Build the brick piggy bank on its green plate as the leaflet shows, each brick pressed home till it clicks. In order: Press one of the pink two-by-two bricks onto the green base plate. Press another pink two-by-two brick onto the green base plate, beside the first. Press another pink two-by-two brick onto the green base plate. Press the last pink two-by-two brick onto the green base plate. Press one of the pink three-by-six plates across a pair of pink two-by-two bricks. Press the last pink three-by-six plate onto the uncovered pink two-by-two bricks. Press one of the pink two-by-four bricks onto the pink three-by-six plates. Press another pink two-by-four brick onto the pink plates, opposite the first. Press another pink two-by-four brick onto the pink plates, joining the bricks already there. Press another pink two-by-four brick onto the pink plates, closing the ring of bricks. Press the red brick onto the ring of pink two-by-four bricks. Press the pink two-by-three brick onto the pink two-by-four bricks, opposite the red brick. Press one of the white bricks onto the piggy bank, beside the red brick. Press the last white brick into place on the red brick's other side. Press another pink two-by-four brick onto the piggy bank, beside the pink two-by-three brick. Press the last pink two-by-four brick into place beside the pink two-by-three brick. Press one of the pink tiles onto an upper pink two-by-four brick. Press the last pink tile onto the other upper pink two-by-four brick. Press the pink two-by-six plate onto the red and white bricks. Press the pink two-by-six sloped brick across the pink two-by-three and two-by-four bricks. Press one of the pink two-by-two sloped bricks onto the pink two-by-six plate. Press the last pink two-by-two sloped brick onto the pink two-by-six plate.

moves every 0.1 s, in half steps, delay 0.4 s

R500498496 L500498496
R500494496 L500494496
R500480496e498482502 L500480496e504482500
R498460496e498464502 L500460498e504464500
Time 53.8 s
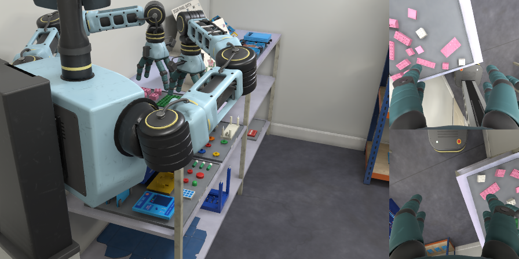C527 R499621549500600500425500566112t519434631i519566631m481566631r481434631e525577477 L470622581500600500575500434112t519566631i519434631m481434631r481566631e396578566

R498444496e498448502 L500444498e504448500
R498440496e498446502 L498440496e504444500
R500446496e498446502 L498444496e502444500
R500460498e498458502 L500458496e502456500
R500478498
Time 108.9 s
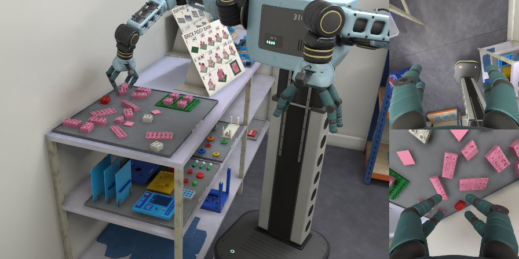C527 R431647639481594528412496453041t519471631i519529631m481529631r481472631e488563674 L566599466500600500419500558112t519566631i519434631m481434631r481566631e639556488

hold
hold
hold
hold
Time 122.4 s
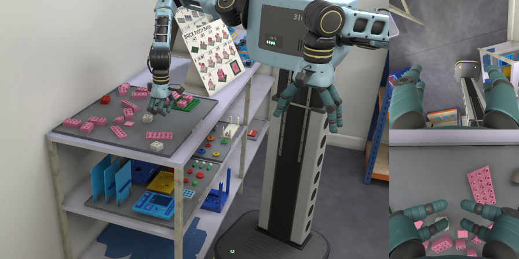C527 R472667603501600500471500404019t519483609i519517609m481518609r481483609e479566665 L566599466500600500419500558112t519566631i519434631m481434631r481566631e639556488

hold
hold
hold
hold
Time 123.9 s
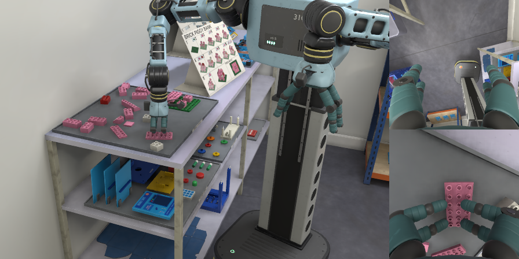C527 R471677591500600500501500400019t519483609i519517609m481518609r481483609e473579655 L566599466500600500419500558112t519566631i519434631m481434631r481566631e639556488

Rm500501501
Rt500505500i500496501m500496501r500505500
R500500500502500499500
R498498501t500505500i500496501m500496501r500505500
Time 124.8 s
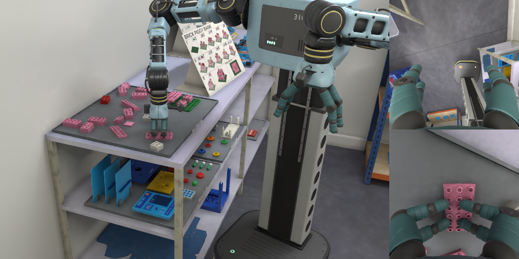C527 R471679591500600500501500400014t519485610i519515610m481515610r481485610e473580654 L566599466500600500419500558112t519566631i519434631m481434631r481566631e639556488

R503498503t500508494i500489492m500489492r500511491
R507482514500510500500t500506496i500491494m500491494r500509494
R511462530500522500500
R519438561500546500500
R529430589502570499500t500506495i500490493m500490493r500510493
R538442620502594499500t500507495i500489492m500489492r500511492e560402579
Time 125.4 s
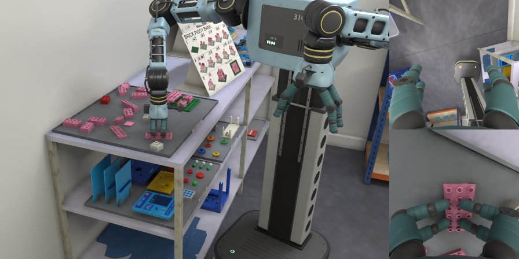C527 R471679591500600500501500400014t519485610i519515609m481515610r481485610e473580654 L566599466500600500419500558112t519566631i519434631m481434631r481566631e639556488

R545466639502610499500t500508494i500488491m500488491r500512491
R548484648500618500500i500487491
R548494653500620500500
R548496653500620500500e588422545
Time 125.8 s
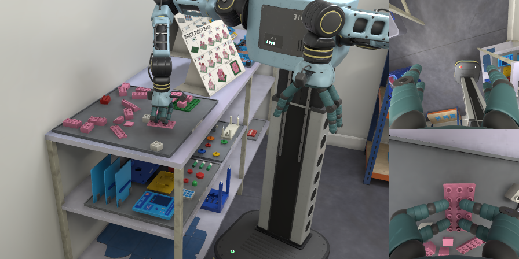C527 R474669602500600500472500404014t519485609i519515609m481515609r481486610e477571662 L566599466500600500419500558112t519566631i519434631m481434631r481566631e639556488

R547498651502620499500e591434540
R548498648501618497500e591446536
R548500642499612498500
R541500621500594500500
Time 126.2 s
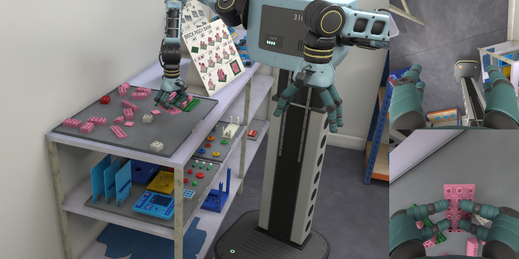C527 R482666627500600500417500444014t519485609i519515609m481514609r481486609e490554673 L566599466500600500419500558112t519566631i519434631m481434631r481566631e639556488

R531500595502574499500e542474506
R521502560502548499500e514486497
R511506532502526499500e496494495
R505510515
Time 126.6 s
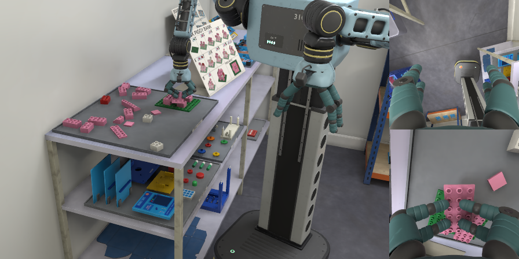C527 R489666652500600500401500510014t519485609i519515609m481514609r481487609e506543680 L566599466500600500419500558112t519566631i519434631m481434631r481566631e638556487

R502510506
R503508501
R503506501
Rt500508495i500487490
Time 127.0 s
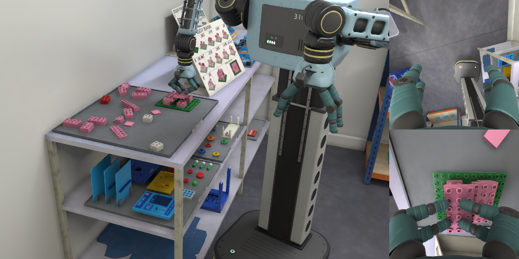C527 R493667662500600500407500538014t519485609i519515609m481514609r481487609e510540680 L566599466500600500419500558112t519566631i519434631m481434631r481566631e638556487

Rt500507496i500488491m500490493r500509494
Rt500505497i500490492m500492494r500507495
hold
hold
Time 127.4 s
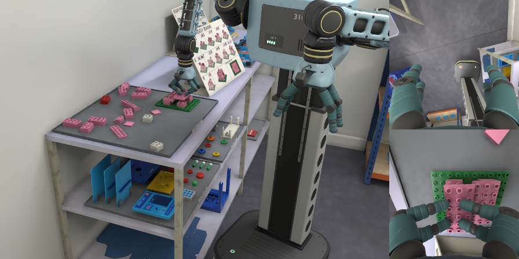C527 R493669663500600500407500538014t519485609i519515609m481514609r481487609e510541681 L566599466500600500419500558112t519566631i519434631m481434631r481566631e638556487

hold
hold
R501500497496500501500
R503502497492502503500
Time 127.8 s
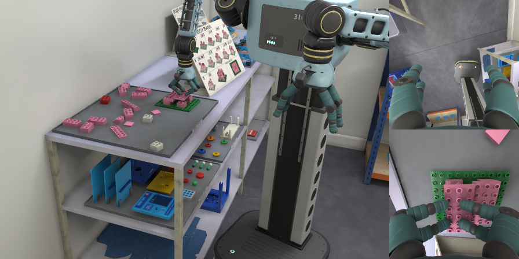C527 R493669663500600500407500538014t519485609i519515609m481514609r481486609e510541681 L566599466500600500419500558112t519566631i519434631m481434631r481566631e638556487

R503504497492502503500
R504506499
R500510500
R498512501
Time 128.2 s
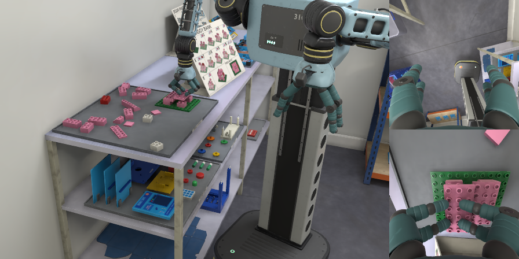C527 R493669662500600499407500538014t519485609i519515609m481514608r481486609e510541681 L566599466500600500419500558112t519566631i519434631m481434631r481566631e638556487

R499510503
R501506502
R503504501
R503506501
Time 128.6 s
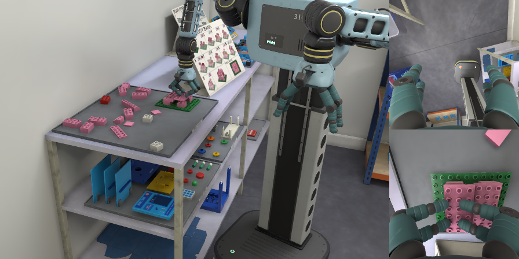C527 R493670662499600497408500538014t519485609i519515609m481514608r481486609e510542681 L566599466500600500419500558112t519566631i519434631m481434631r481566631e638556487

R503512501
R503520501498498501500t500506496i500491493m500493495
R503526501t500507496i500490492m500492495r500509494
R501532502498500501500t500508496i500488492m500491495r500510494
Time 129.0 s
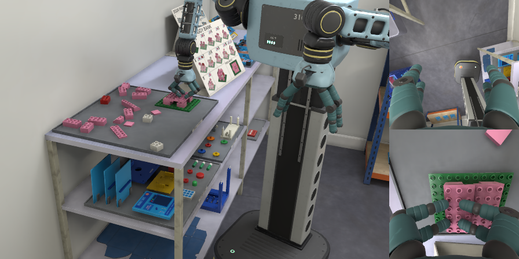C527 R493671662499600497408500538014t519485609i519515609m481514608r481486609e509544682 L566599466500600500419500558112t519566631i519434631m481434631r481566631e638556487

R501528502t500508494i500488493m500489493r500511492
Rr500511493
Rt500508496m500488494
Rr500510494
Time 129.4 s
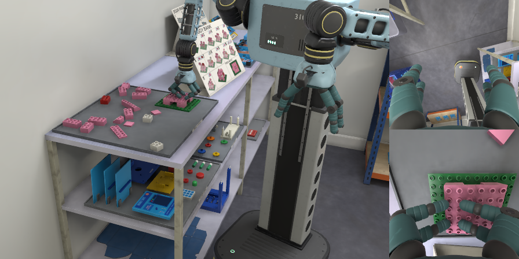C527 R493673662498600496407500538014t519486608i519516607m481515607r481487607e509546683 L566599465500600500419500558112t519566631i519434631m481434631r481566631e638556487

hold
R499522503t500506498i500490496m500491496r500508496
R501512502t500502499i500497499m500497499r500503499
R502500499500500500500t500499500i500501500m500501500r500499500
R502494499
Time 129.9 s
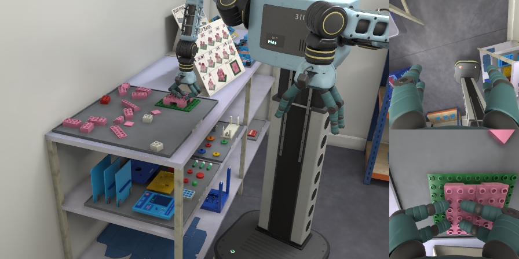C527 R493673662498600496408499538015t519486607i519517607m481515607r481487607e509546683 L567599465500600500419499558112t519566631i519434631m481434631r481566631e638556487

R502486499
R503474501
R501466502500502500500i500499500m500499500
R490466508500510500500t500498501i500499501m500500501r500498501
R476470517500524500500i500500502m500501502r500497502
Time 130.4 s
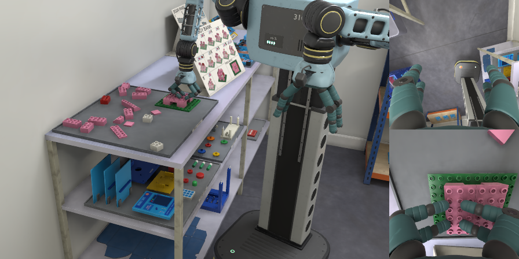C527 R493673662498600496408499538016t519485607i519517607m481516607r481486607e510546683 L566599466500600500419500558112t519566631i519434631m481434631r481566631e638556487

R451478536502550499500t500498502r500497502e474474473
R424486554502574499500e475490483
R398494572502598499500t500499501m500501501e489516504
R381496582502614499500e496538518
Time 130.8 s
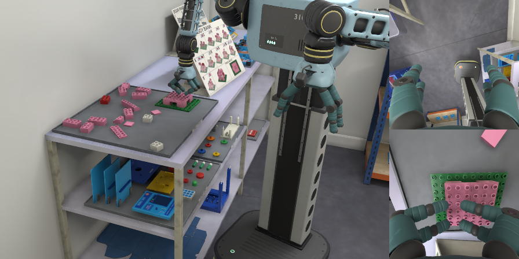C527 R492668662498600496409499541016t519484607i519517607m481516607r481485607e510541681 L566599466500600500419500558112t519566631i519434631m481434631r481566631e638556487

R374498587501624497500
R372498588501626497500
R374502583499620498500
R383508577500612500500
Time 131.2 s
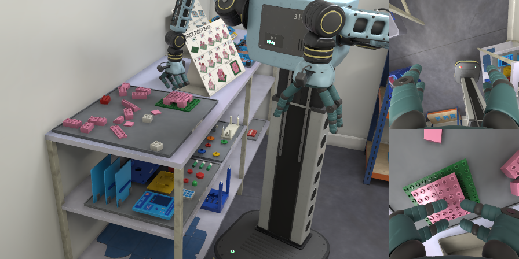C527 R478666672498600499436499577019t519483609i519517609m481517609r481483609e507538678 L566599466500600500419500558112t519566631i519434631m481434631r481566631e638556487

R407518562502590499500
R432526547502568499500
R463526528503540501500
R484522514503520501500
